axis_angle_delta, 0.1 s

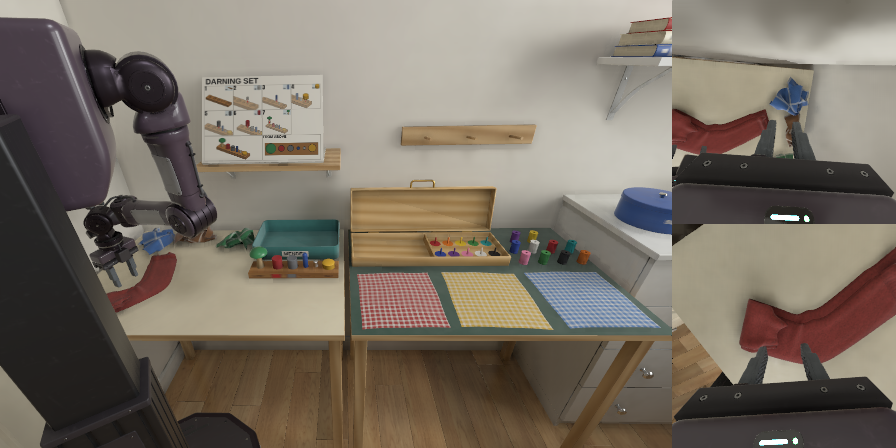R 359 -11 876, 0 0 -100, 64 -77 0, 47. L 546 23 1059, 43 -26 -87, 75 -44 50, 22. Base. Camera -652 -230 1482, 77 -42 -48, -48 -87 -2

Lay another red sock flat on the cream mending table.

right position: -0.1 0.5 -0.2; rotation: -0.48 -0.25 -0.84 1.8; gripper: 3.6
left position: 0.0 0.0 0.0
base: 0.0 0.0 0.0
